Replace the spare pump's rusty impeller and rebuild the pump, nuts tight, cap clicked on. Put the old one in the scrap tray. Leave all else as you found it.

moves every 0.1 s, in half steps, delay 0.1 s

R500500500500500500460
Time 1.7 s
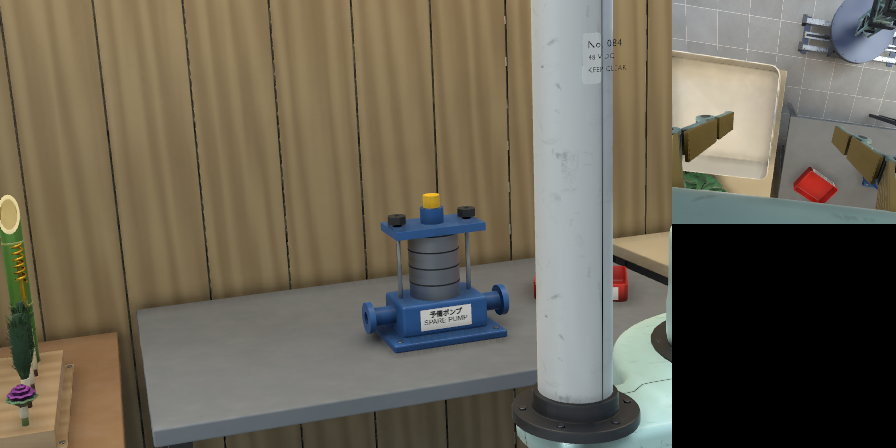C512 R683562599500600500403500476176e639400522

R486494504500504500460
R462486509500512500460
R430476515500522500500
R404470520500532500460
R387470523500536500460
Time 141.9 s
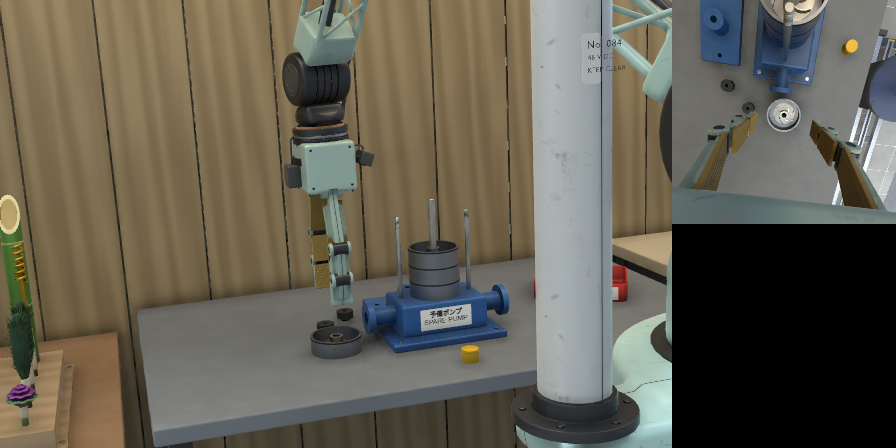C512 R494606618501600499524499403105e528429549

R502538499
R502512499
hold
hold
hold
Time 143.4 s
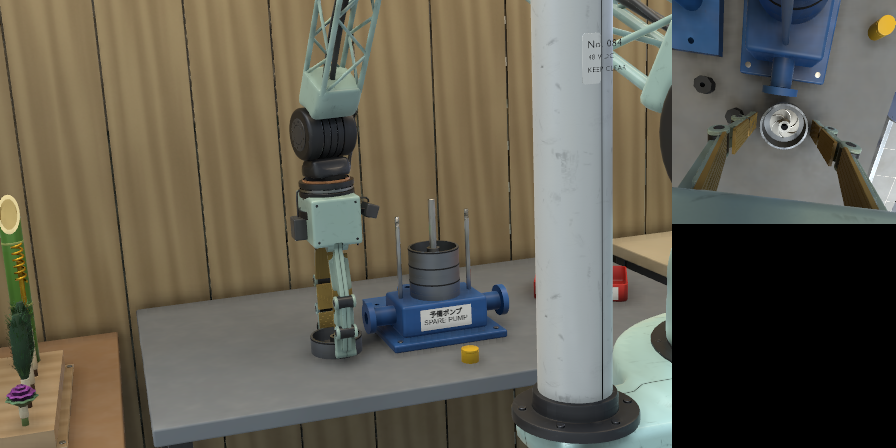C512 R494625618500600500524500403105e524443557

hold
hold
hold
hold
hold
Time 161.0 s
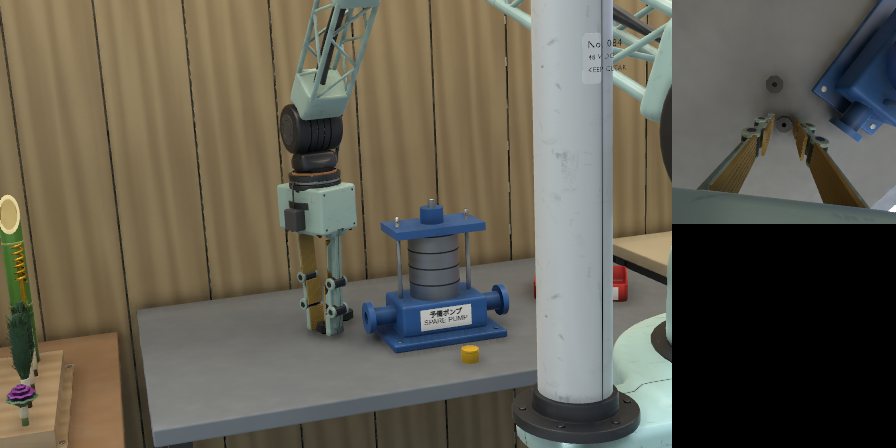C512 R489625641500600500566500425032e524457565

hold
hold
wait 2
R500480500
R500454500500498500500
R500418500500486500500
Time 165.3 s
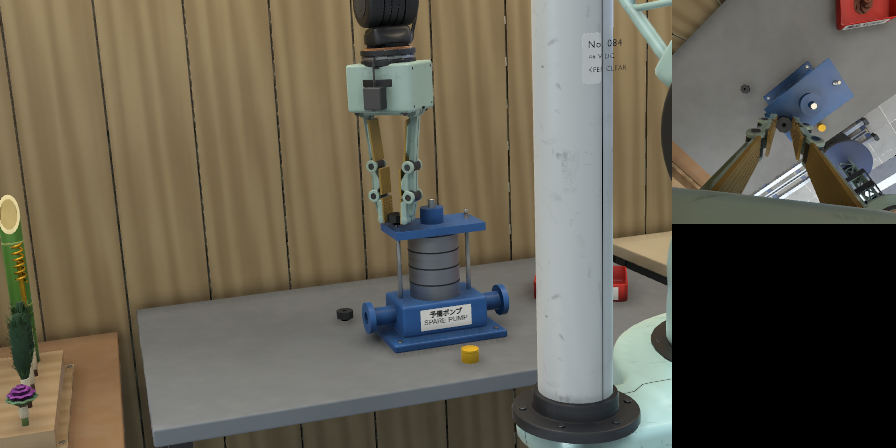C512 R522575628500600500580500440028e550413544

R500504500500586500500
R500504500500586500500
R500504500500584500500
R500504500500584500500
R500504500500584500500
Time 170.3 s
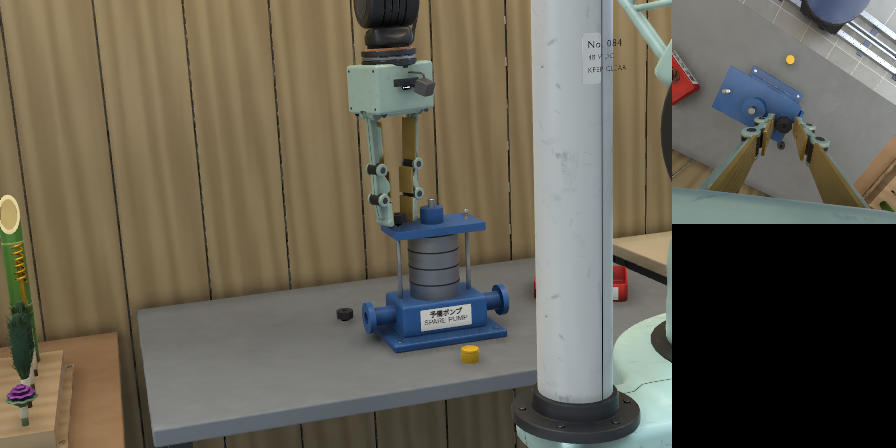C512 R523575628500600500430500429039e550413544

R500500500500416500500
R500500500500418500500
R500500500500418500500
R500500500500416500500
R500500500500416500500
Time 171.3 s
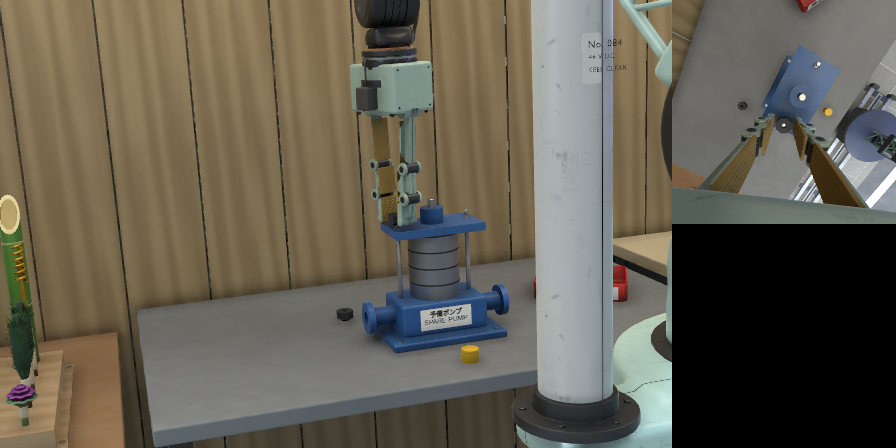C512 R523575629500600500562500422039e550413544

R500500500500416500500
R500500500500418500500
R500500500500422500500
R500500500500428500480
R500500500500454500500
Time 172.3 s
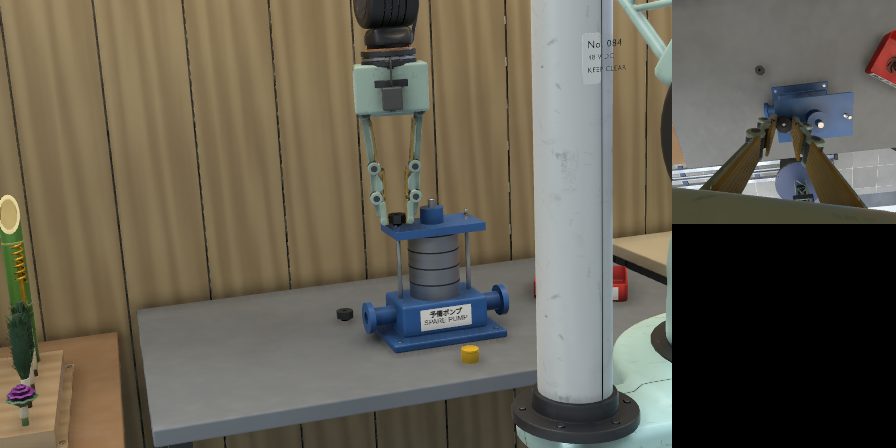C512 R523575628500600500600500499028e550413544

R500500500500530500500
R500500500500562500500
R500500500500580500500
R500500500500584500500
R500500500500584500500
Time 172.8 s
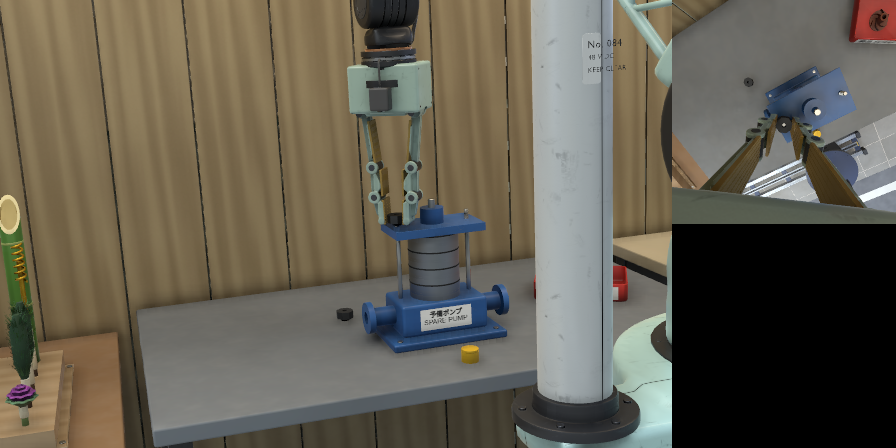C512 R523575628500600500586500448028e550413544

R500500500500584500500
R500500500500584500500
R500500500500584500500
R500500500500582500500
R500500500500582500500
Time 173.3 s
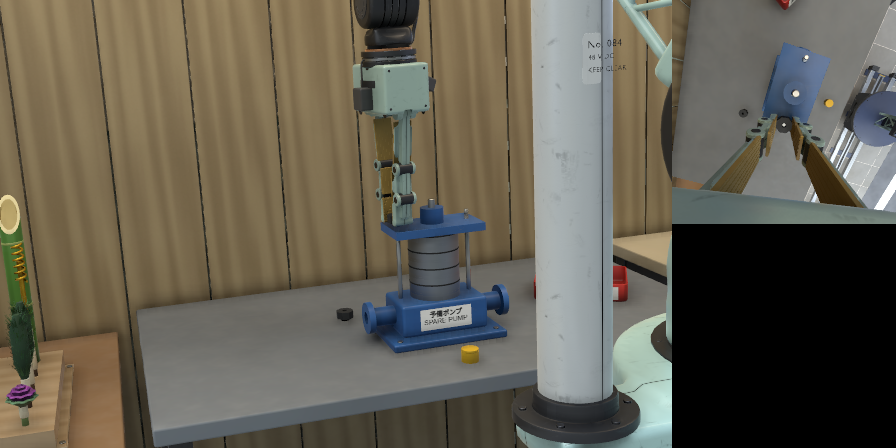C512 R523575628500600500533500405028e550413544

R500500500500584500500
R500500500500584500500
R500500500500584500500
R500500500500584500500
R500500500500584500500
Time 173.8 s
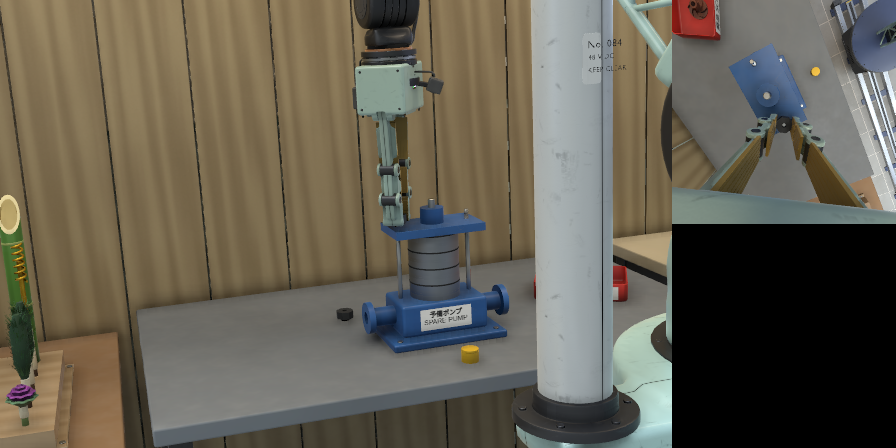C512 R523575628500600500458500409028e550413544

R500500500500582500500
R500500500500582500500
R500500500500584500500
R500500500500584500500
R500500500500584500500
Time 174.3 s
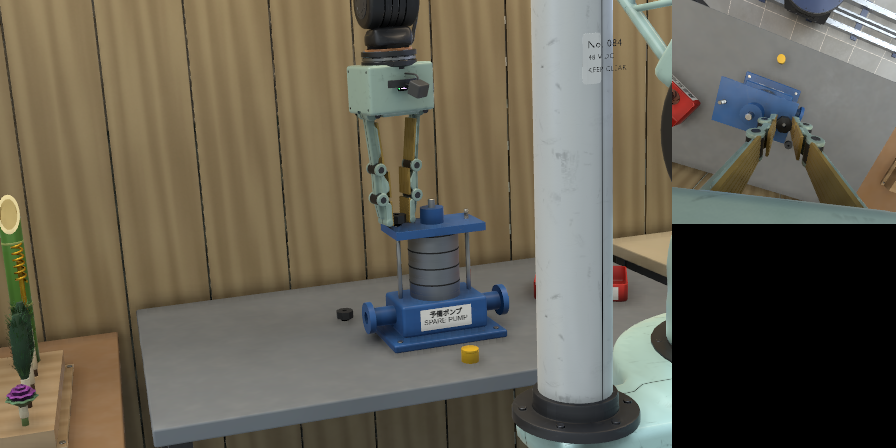C512 R523576628500600500407500464028e550413544

R500500500500584500500
R500500500500582500500
R500500500500582500500
R500500500500584500500
R500500500500584500500
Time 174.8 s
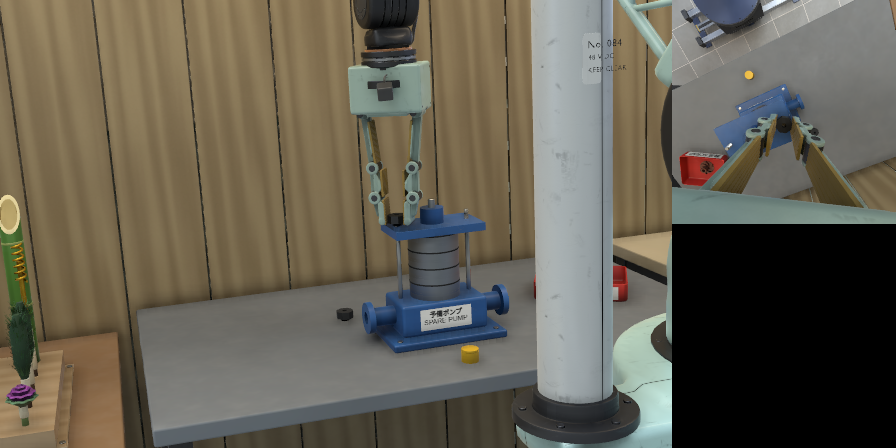C512 R523576628500600500408500538028e550413544

R500500500500584500500
R500500500500584500500
R500500500500584500500
R500500500500582500500
R500500500500582500500
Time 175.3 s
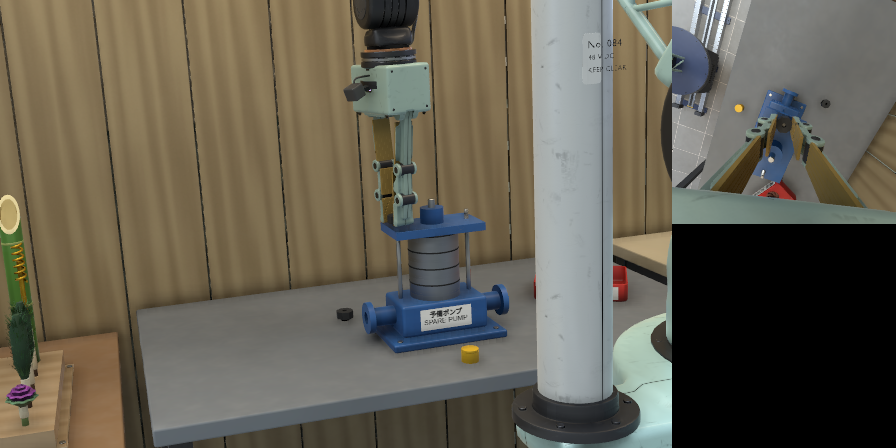C512 R523576628500600500468500595028e550413544

R500500500500584500500
R500500500500572500500
R500500500500540500500
hold
hold
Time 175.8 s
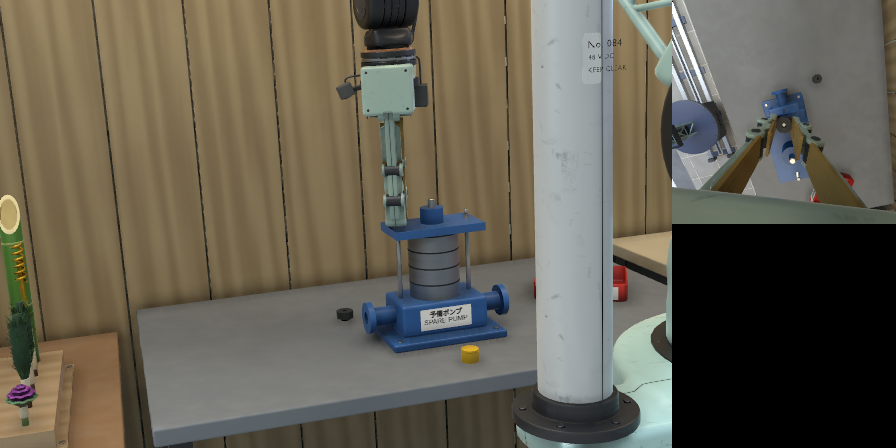C512 R523576628500600500516500599028e550413544

R500500500500500500510
hold
hold
hold
R500500500500496500500
R500500500500472500500
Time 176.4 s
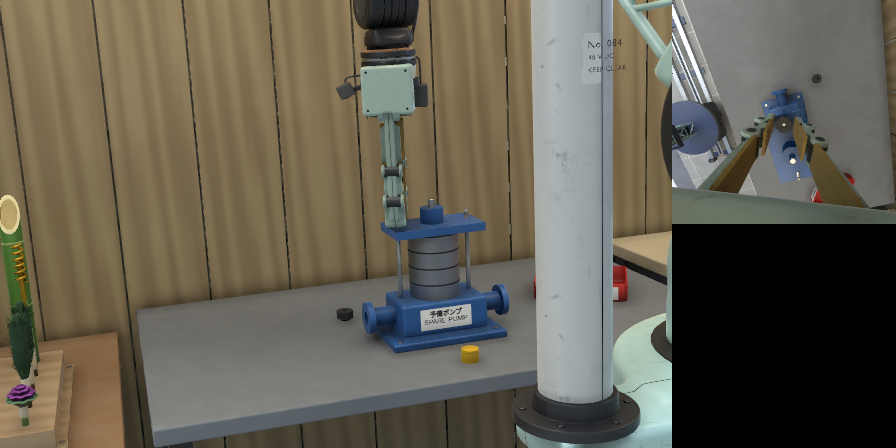C512 R523576628500600500516500599039e550413544

R500500500500440500500
R500500500500420500500
R500500500500416500500
R500500500500418500500
R500500500500418500500
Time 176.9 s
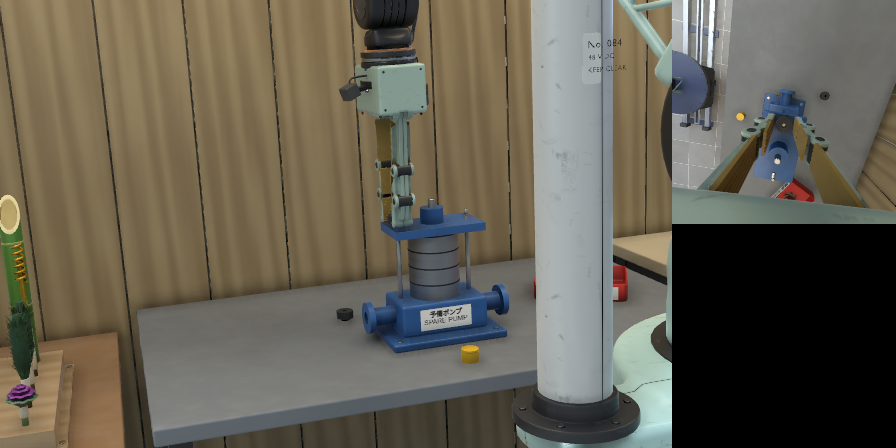C512 R522576628500600500457500590039e550413544

R502500499500416500500
R502500499500416500500
R500498500500416500500
R500500500500416500500
R500500500500418500500
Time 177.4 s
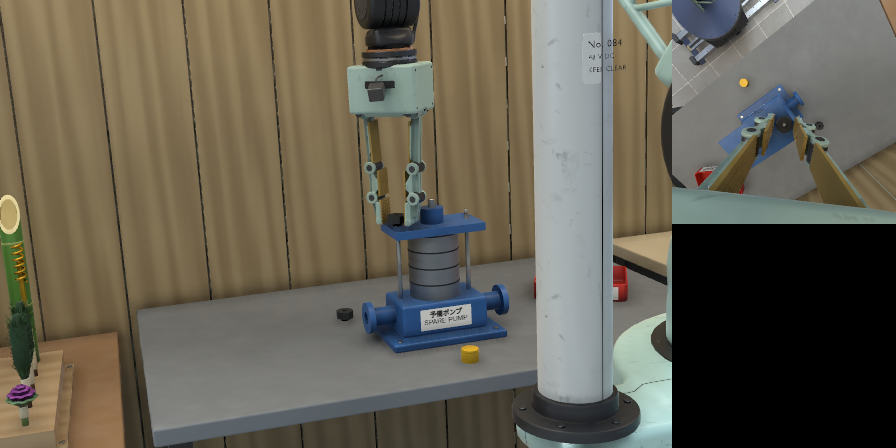C512 R523575628500600500406500535039e550413544

R500500500500418500500
R500500500499416498500
R500500500499416498500
R500500500500418500500
R500500500500418500500
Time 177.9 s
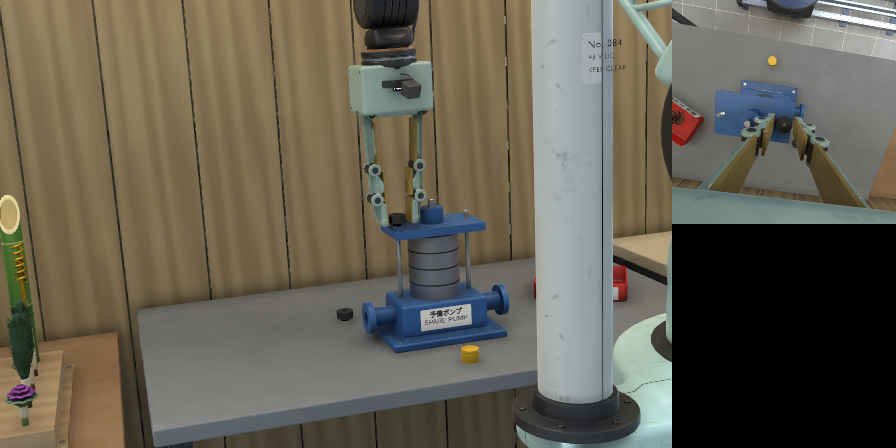C512 R523576628500600500408500460039e550413544

R500500500500418500500
R498500501500416500500
R500500500500416500500
R500500500500416500500
R500500500500416500500
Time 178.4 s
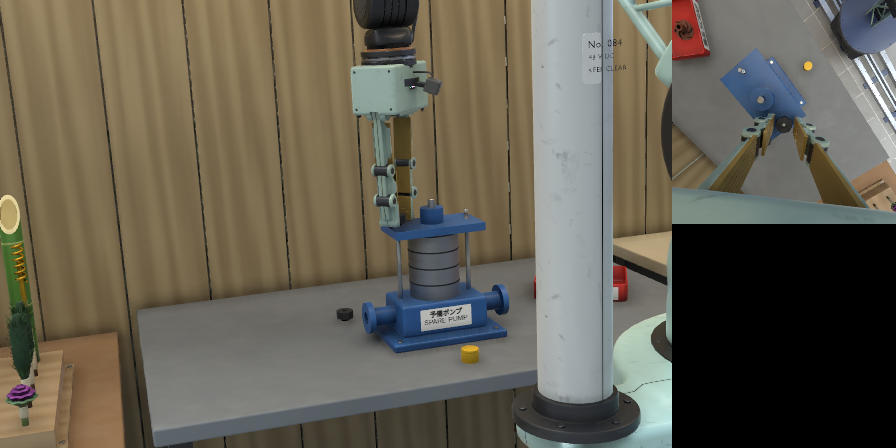C512 R523575628500600500454500411039e550413544

R500500500500418500500
R500500500500418500500
R501500502500418500500
R500500500500416500500
R500500500500416500500
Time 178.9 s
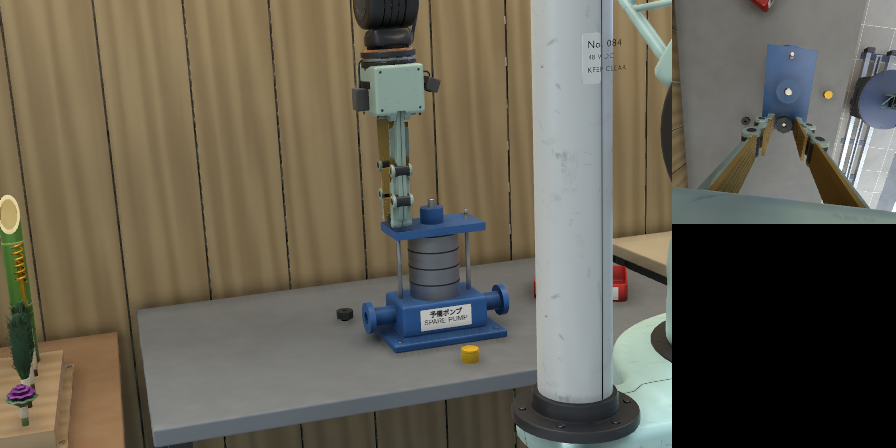C512 R523575628500600500536500407039e550413544

R500500500500418500500
R500500500500418500500
R500500500500418500500
R500500500500420500500
R500500500500426500480
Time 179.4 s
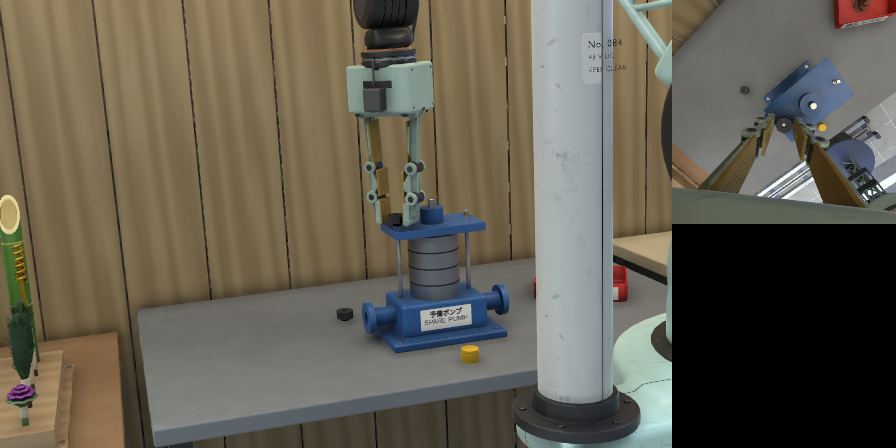C512 R523576628500600500590500457039e550413544

R500500500500452500500
R500500500500480500500
hold
hold
hold
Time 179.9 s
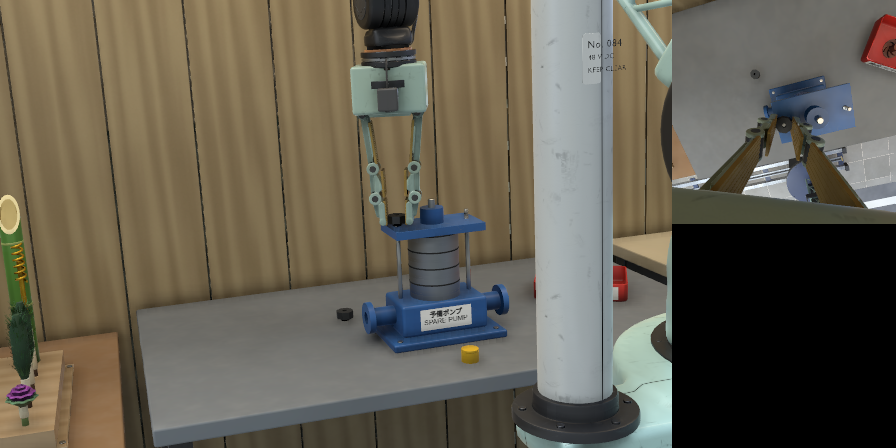C512 R523576628500600500599500485029e550413544

R500500500500504500500
R500500500500528500500
R500500500500560500500
R500500500500580500500
R500500500500584500500
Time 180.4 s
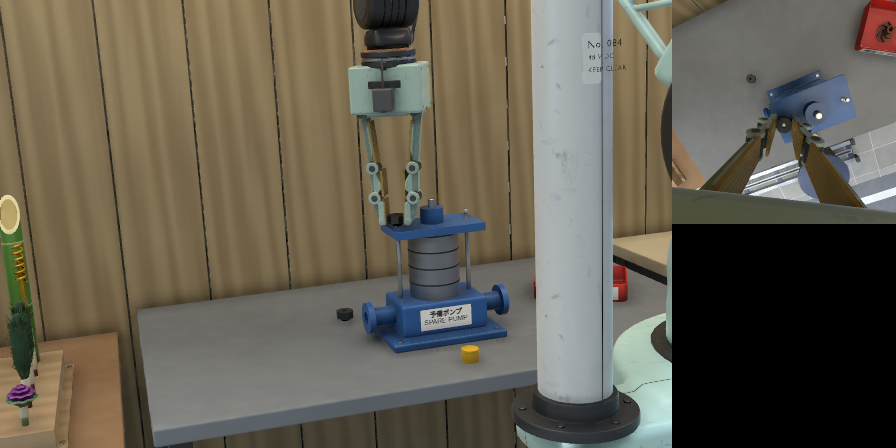C512 R523576628500600500594500465028e550413544

R500500500500584500500
R500500500500584500500
R500500500500582500500
R500500500500582500500
R500500500500584500500
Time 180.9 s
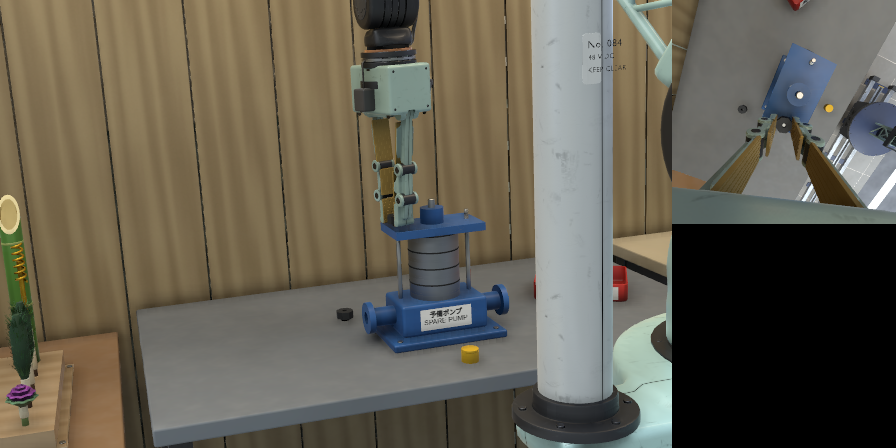C512 R523576628500600500543500410028e550413544

R500500500500584500500
R500500500500584500500
R500500500500582500500
R500500500500582500500
R500500500500584500500
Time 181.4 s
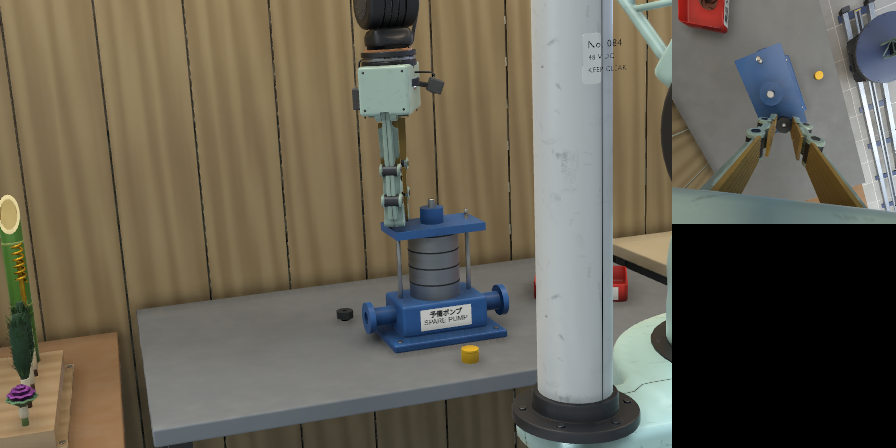C512 R523576628500600500468500405028e550413544

R500500500500584500500
R500500500500584500500
R500500500500582500500
R500500500500582500500
R500500500500584500500
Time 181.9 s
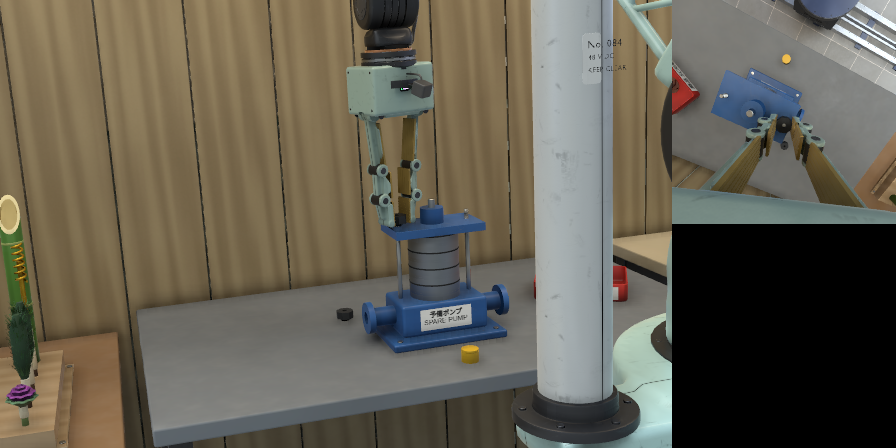C512 R523576628500600500408500461028e550413544

R500500500500584500500
R500500500500584500500
R500500500500584500500
R501500502500584500500
R501500502500582500500
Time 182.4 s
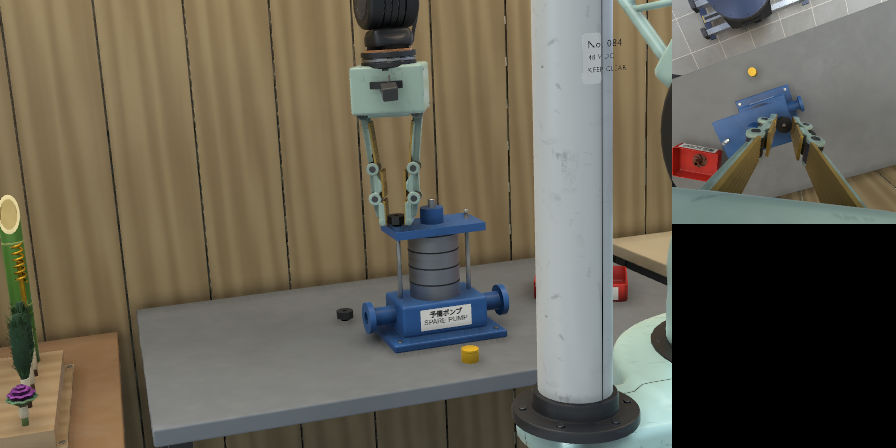C512 R522576628500600500407500536028e550413544

R500500500500582500500
R500500500500584500500
R500500500500584500500
R501500502500584500500
R500500500500584500500
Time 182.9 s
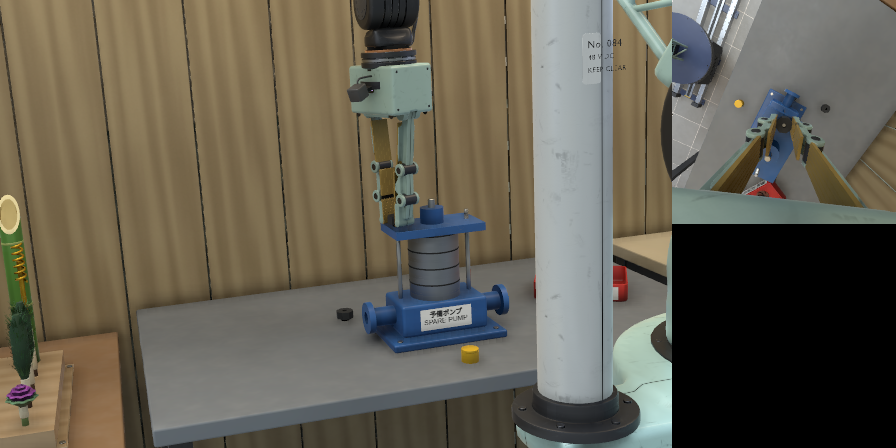C512 R522576628500600500458500591028e550413544

R502500499500584500500
R502500499500582500500
R502500499500572500500
R500500500500544500500
hold
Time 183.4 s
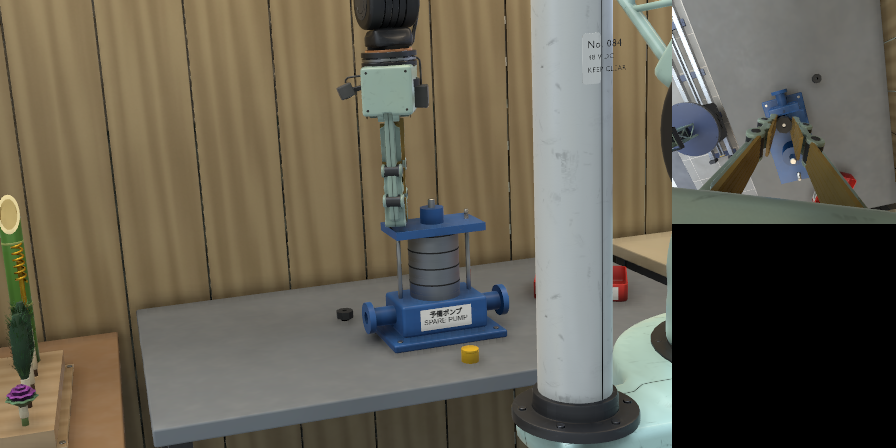C512 R522576628500600500522500597028e550413544

hold
R502500499500500500510
hold
hold
hold
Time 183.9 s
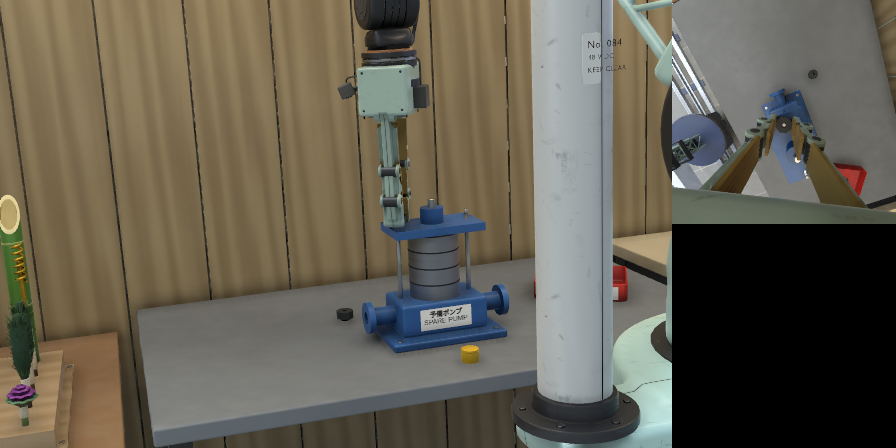C512 R523576628500600500529500596036e550413544

R500500500500498500500
R500500500500474500500
R500500500500442500500
R500500500500422500500
R500500500500416500500
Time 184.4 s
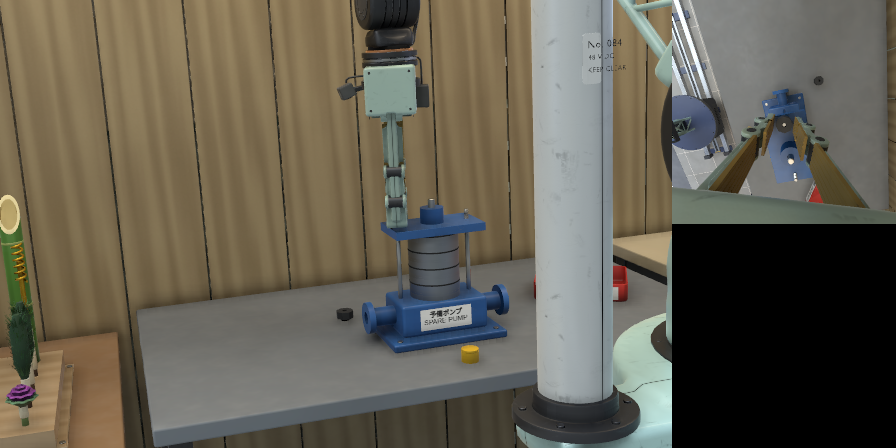C512 R523576628500600500495500600039e550413544

R498500501500416500500
R500500500500418500500
R500500500500418500500
R500500500500416500500
R500500500500416500500
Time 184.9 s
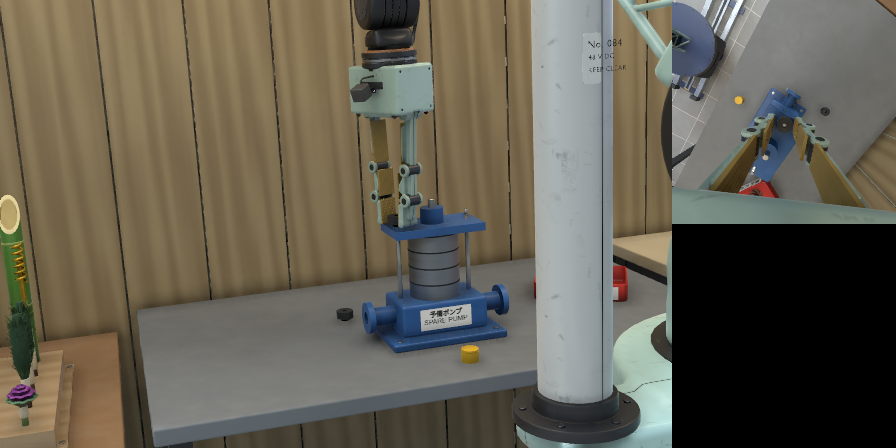C512 R523576628500600500427500568039e550413544

R500500500500418500500
R500500500500418500500
R500500500500416500500
R500500500500416500500
R500500500500416500500
